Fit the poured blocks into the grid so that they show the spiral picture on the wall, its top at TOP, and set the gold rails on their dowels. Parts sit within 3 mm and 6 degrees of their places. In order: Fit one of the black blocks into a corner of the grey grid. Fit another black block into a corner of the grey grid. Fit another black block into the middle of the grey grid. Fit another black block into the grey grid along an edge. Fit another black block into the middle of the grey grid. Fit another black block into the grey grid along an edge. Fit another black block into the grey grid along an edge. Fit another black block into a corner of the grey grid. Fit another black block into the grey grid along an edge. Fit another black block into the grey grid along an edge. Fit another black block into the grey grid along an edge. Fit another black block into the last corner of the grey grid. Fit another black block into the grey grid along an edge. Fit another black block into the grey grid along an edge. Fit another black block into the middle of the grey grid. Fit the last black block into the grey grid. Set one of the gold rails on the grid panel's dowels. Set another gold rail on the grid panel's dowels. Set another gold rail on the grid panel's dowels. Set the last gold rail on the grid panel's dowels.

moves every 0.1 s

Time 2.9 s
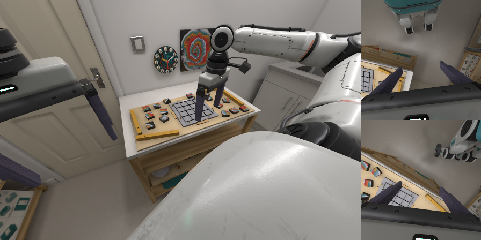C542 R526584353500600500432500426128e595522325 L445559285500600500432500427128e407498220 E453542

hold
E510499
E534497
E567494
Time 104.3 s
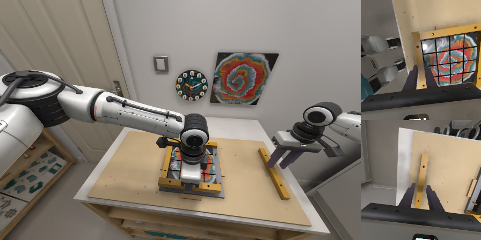C538 R598619323500600500401500512038e629553254 L505617302500600500511500599021e432529301 E500538

R500501501 L500505500
R500507501 L500504501
R500513500 L500503501
R500514500 L500503501
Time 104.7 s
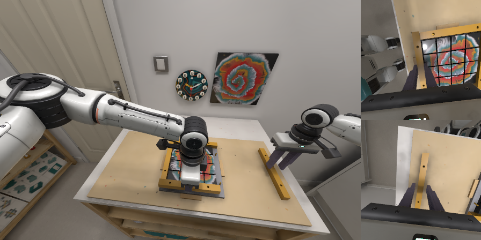C538 R598622323500600500401500512038e629553254 L505619302500600500510500599021e432530301 E500538

R500512500 L500503500
R499509500 L500504500
R500506500 L500503500
L500503500
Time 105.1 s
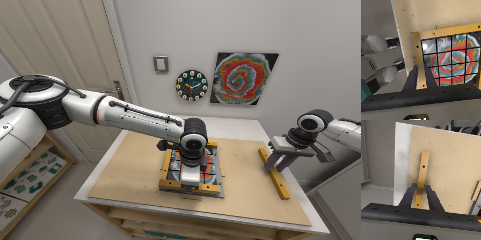C538 R597626323500600500401500511038e628555255 L505620302500600500510500599021e432531301 E500538

hold
hold
hold
L500502500
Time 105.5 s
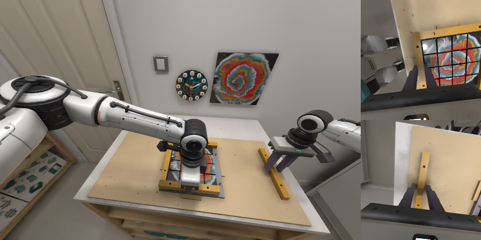C538 R598627323500600500401500511038e628555254 L505621302500600500510500599021e433531301 E500538

L500505500
L500506500
L501505500
L500504500
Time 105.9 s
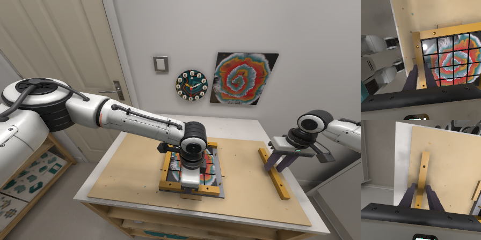C538 R598626323500600500401500511038e628555254 L505623302500600500510500599021e433533302 E500538

R500500499500500500474 L500503500500500500510
L500501500500500500508
hold
hold
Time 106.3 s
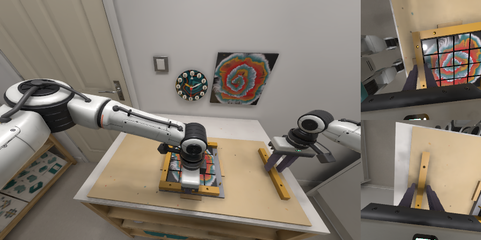C538 R598626323500600500401500511038e628554254 L505623302499600500510500599021e433533302 E500538

hold
hold
R500499501
R500491500 L500496500e500494499
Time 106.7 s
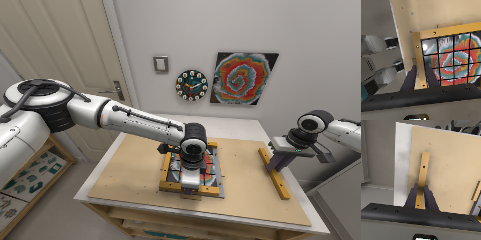C538 R598626323500600500401500511021e628554254 L505623302500600500510500599029e433533302 E500538

R499481500e501493500 L500491500
R496473500e500489503 L497486501
R491470501 L492483504499500500540
R478478501 L480484509499500500540
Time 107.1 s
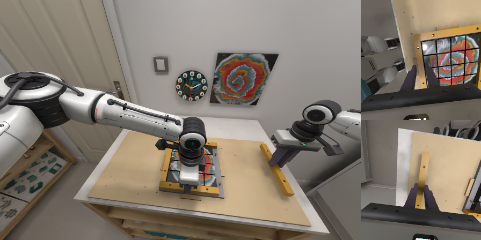C538 R596617323500600500401500511021e628552255 L503618303500600500510500600029e431529301 E500538

R465488501 L467486515500500500540
R452496502 L455489520500500500540
R444499502 L448491523500500500540
R440500502 L445491524500500500521
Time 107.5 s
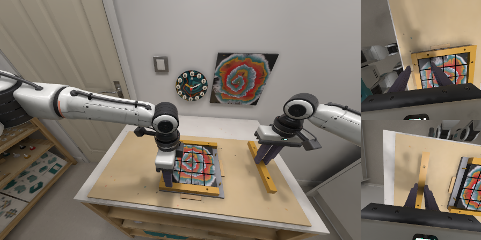C538 R576613323500600500401500511021e623554265 L485613311500600500510500600069e413528297 E500538

R440500502500499500500 L445491525e456496481
R440501502e470506535 L445490525e461496479
R443503502e468505533 L446491524e465498479
R450504502 L454492520
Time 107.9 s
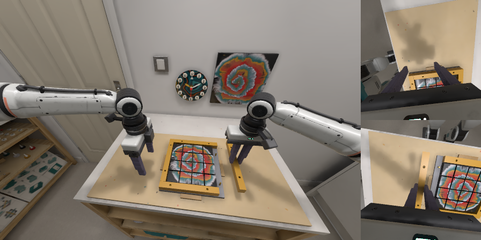C538 R550614324501600500401501511021e610557280 L461609322501600500510500599090e395526288 E500538

R460505501 L464494516
R476505501 L478496510
R489504500 L489498505
hold
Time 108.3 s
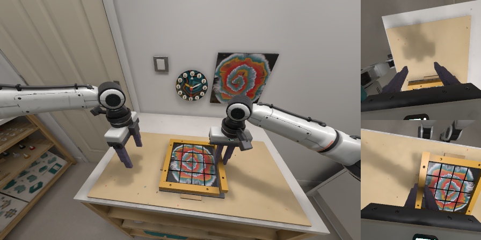C538 R538616324500600500401500511021e602560286 L450607326501600500510500599090e389527284 E500538

R499501500 L499500501
R500500500
hold
hold
R500502499
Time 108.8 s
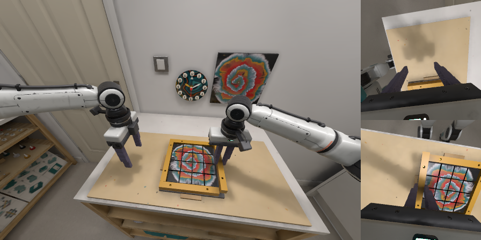C538 R538616324500600500401500511021e602560286 L450607327500600500510500599090e389527284 E500538

R500505498
R501506499
R501505500
R500504500
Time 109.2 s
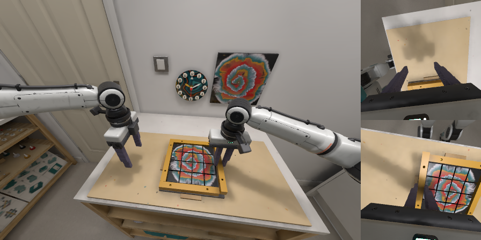C538 R538618324500600500401500511021e602561286 L450607326500600500510500599090e389527284 E500538

R499503500
R499503501
R500503501
R500503500
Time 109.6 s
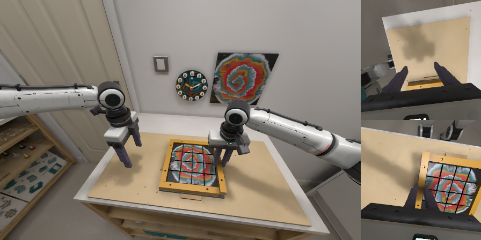C538 R538620324500600500401500511021e602561286 L450607326500600500510500599090e389527284 E500538

R500503500
R500502500
hold
hold
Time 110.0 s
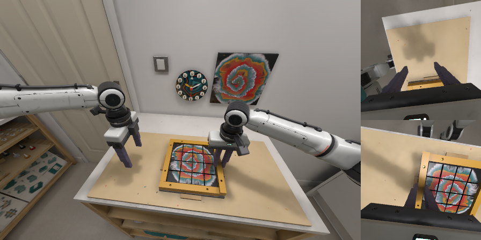C538 R538621324500600500401500511021e602562286 L450607326500600500510500599090e389527284 E500538

R500503500
R500506500
R500507500
R500505500
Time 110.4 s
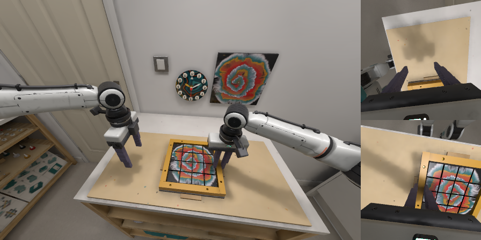C538 R538623324500600500401500511021e602563285 L450607326500600500510500599090e389527284 E500538

R500503500
R500502500500501500510
R500501500500501500508
R500501500500500500500
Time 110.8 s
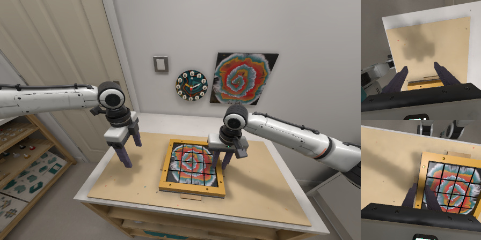C538 R538624324500600500401500511031e602563285 L450607327500600500510500599090e389527284 E500538

hold
R500499500
R500495500
R500490500
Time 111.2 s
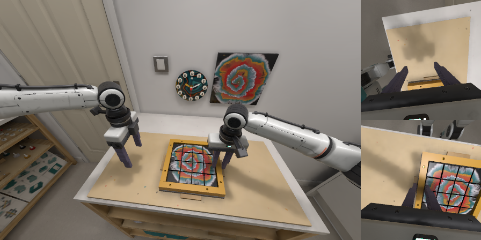C538 R538623324500600500401500511029e602563285 L450607326500600500510500599090e389527284 E500538

R503484499
R508479497500500500540
R520479493500500500540
R533482489500500500540
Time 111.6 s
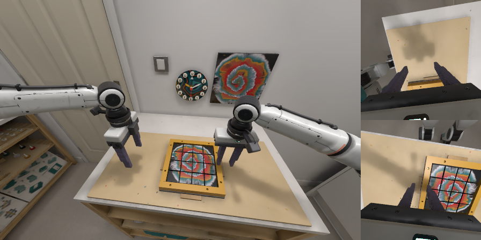C538 R545614322500600500401500511051e606560283 L450607326500600500510500599090e389527284 E500538

R544484485500500500540e533486472
R550486482499500500529e536484465
R546488484
R537490487
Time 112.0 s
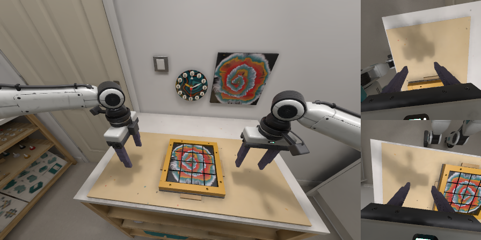C538 R564608315500600500401499511084e620554269 L450607327500600500510500599090e389527284 E500538

R523494492
R511497496 L500500500
hold
R501500500
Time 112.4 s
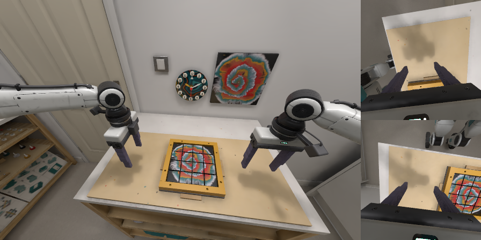C538 R569607314500600500401500511090e624552264 L450607326500600500510500599090e389527284 E500538

hold
hold
hold
hold
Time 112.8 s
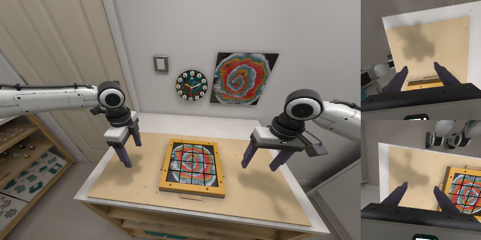C538 R569607314500600500401500511090e624552264 L450607326500600500510500599090e389527284 E500538

hold
hold
hold
hold
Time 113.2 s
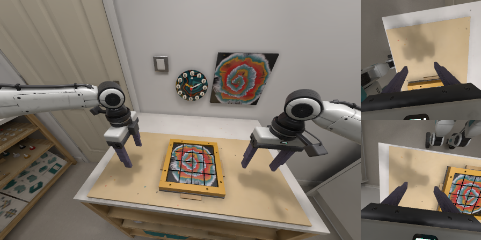C538 R569607314500600500401500511090e624552264 L450607326500600500510500599090e389527284 E500538

done
